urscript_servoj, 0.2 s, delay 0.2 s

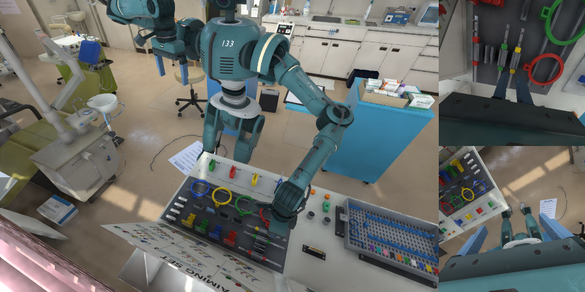R joints 118 17 -86 100 -61 96 -94, 352 -4 1228, 0 0 -100, 0 -100 0, 110. L joints 44 67 -56 74 77 -76 -71, 443 509 874, 0 0 -100, -97 -26 0, 19. Torso joints 473. Base. Camera 780 549 1533, -57 -46 -69, -63 78 0
servoj([2.0665, 0.2940, -1.5021, 1.7536, -1.0628, 1.6820, -1.6355]) # right
rq_move(0) # right
servoj([0.7640, 1.1726, -0.9805, 1.2982, 1.3390, -1.3290, -1.2459]) # left
rq_move(212) # left
set_torso([0.473])
set_base([0.000, 0.000, 0.0000])

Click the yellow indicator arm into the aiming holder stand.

servoj([0.7595, 1.1650, -0.9825, 1.2886, 1.3341, -1.3198, -1.2484]) # left
